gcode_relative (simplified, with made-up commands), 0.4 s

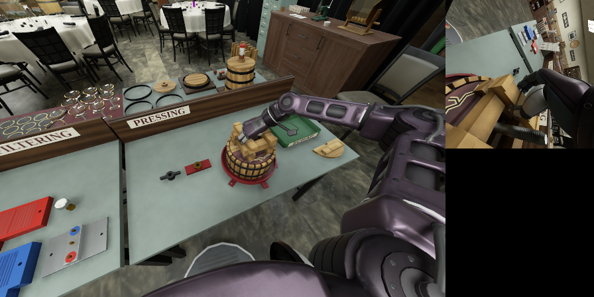R 483 -214 998, 34 6 -94, -16 99 0, 27, tips 13 19 104, 20 58 105, 5 58 105, -9 34 53, -18 33 48. Base. Head -14 52. Camera 124 -22 1442, 60 -15 -78, -25 -97 0

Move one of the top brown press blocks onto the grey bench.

G91 G1 X-0.5 Y1.2 Z28.6 A0.0 B0.0 C0.0 S11.8
M100 (thumb) 0.2 1.2 -0.1
M100 (index) -0.2 -2.0 0.0
M100 (middle) 0.0 -2.2 0.0
M100 (ring) 0.1 0.0 -1.3
M100 (little) 0.0 0.7 -3.0
